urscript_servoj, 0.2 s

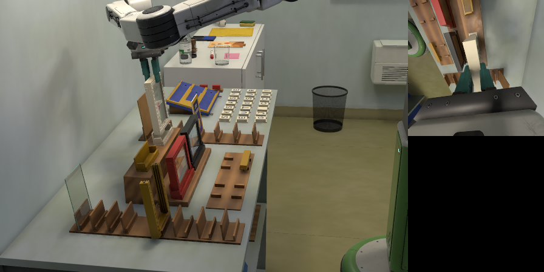R joints -42 75 92 100 -81 -94 29, 745 -85 291, -12 -1 -99, 99 4 -12, 21. Torso joints 557. Base. Camera 187 1586 778, 21 -91 -37, -98 -22 -3
servoj([-0.7317, 1.3113, 1.6029, 1.7441, -1.4180, -1.6383, 0.5078])
rq_move(198)
set_torso([0.557])
set_base([0.000, 0.000, 0.0000])

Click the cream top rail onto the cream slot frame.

servoj([-0.7309, 1.3047, 1.6080, 1.7348, -1.4099, -1.6329, 0.5150])
rq_move(255)
set_base([0.000, 0.000, -0.0001])
